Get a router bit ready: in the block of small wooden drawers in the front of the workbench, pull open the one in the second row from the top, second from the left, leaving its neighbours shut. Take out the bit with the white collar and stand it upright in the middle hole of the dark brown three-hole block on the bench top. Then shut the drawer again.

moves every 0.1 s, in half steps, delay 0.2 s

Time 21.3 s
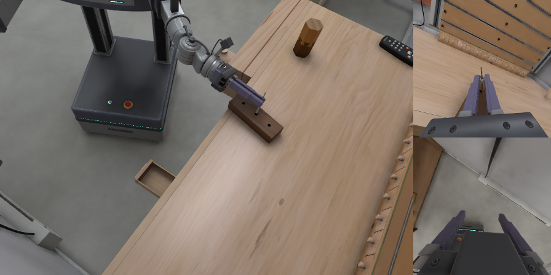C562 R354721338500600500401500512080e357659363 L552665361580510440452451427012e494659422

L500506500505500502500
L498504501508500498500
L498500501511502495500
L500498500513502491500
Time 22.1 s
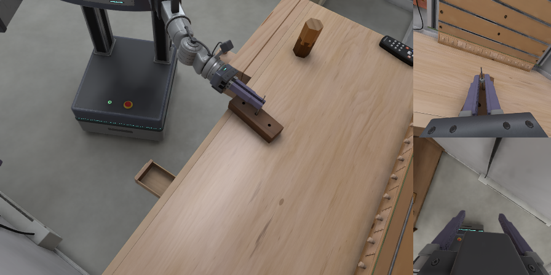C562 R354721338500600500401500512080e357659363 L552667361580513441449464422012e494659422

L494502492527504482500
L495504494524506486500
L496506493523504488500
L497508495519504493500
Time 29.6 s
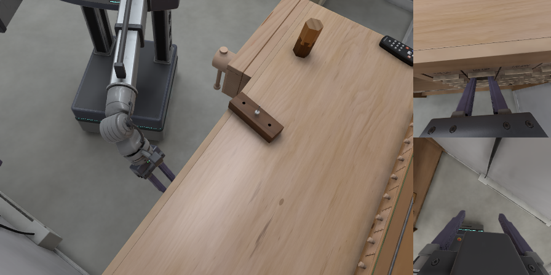C562 R354721338500600500401500512080e357659363 L494706314555575463445500417027e458659363

L443476539493500490540
L453480532496500491500
L467486523496500493500
L482492513
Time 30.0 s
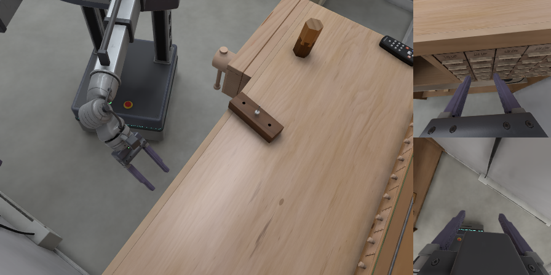C562 R354721338500600500401500512080e357658363 L482701322561568459444500417062e446658373

hold
hold
hold
hold
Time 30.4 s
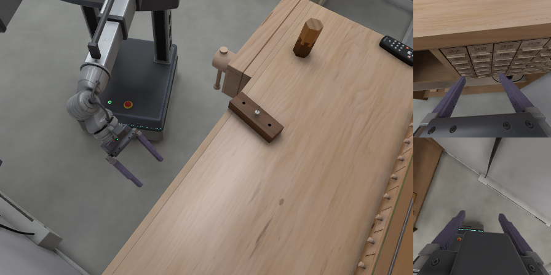C562 R354721338500600500401500512080e357658363 L479700324562566459445500417080e443658375

hold
hold
hold
hold
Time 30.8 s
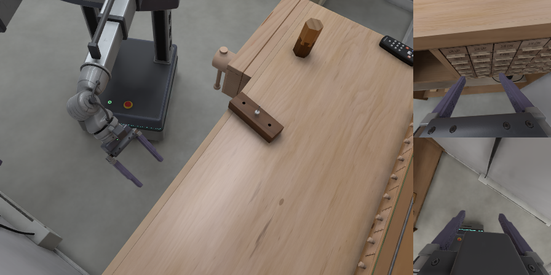C562 R354721338500600500401500512080e357658363 L479700324562567459445500417080e443658375

hold
hold
hold
hold
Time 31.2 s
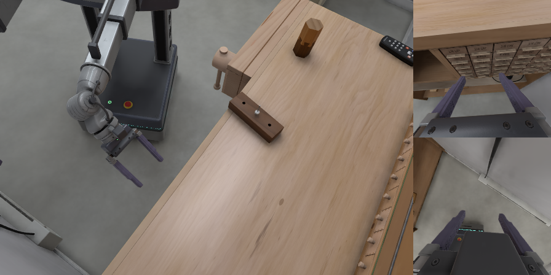C562 R354721338500600500401500512080e357658363 L479700324562567459445500417080e443658375

done
